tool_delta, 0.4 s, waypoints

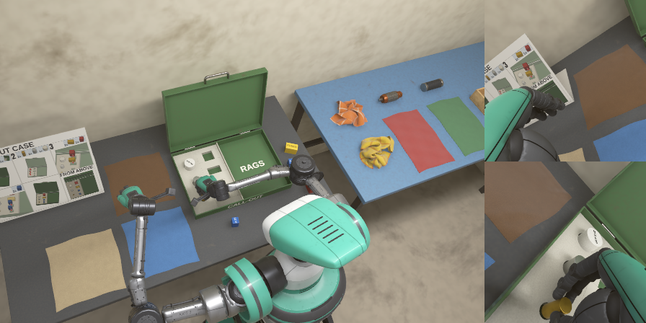R 23 1578 847, 5 100 2, -53 1 85, 12, tips 15 32 124, 24 58 125, 7 60 125, -10 43 57, -22 42 51. L -201 1354 668, 1 100 1, 53 0 -85, 96, tips 15 12 123, 21 -106 124, 4 -106 125, -13 -107 122, -28 -104 102. Base. Camera 1637, 10 83 54, 99 -12 0

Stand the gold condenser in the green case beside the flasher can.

R501499510500500500488t499507498i499496499m500496498r500500499l500500500 L500500500500499500500 B500500500
